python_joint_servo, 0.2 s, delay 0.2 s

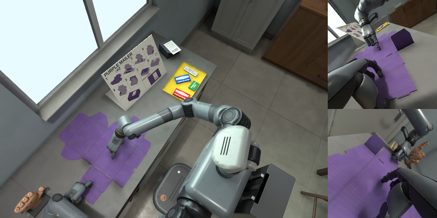R joints 43 21 -58 83 64 -52 -38, 534 89 16, 11 3 -99, 0 100 3, 69, tips 17 -13 121, 28 100 125, 6 44 75, -13 40 67. L joints 23 45 -12 65 91 -85 -83, 526 363 5, -7 -12 -99, -19 97 -11, 33, tips 17 -12 110, 27 -80 111, 6 -44 75, -13 -40 67. Torso joints 683. Camera 189 248 1232, 19 -40 -90, -83 -55 6
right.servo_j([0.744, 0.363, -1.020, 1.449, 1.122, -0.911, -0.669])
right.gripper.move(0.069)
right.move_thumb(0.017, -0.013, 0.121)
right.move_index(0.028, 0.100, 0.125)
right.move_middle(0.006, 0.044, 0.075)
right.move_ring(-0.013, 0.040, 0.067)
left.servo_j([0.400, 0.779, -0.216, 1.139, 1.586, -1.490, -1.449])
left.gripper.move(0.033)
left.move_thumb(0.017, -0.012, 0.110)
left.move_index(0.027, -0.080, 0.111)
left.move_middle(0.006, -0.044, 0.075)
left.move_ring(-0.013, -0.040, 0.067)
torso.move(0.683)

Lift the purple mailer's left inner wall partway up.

right.servo_j([0.737, 0.350, -1.033, 1.408, 1.122, -0.896, -0.690])
right.gripper.move(0.054)
right.move_thumb(0.019, -0.007, 0.122)
right.move_index(0.028, 0.088, 0.127)
left.servo_j([0.395, 0.780, -0.207, 1.170, 1.602, -1.500, -1.421])
left.gripper.move(0.019)
left.move_thumb(0.019, -0.015, 0.109)
left.move_index(0.027, -0.079, 0.112)
torso.move(0.682)
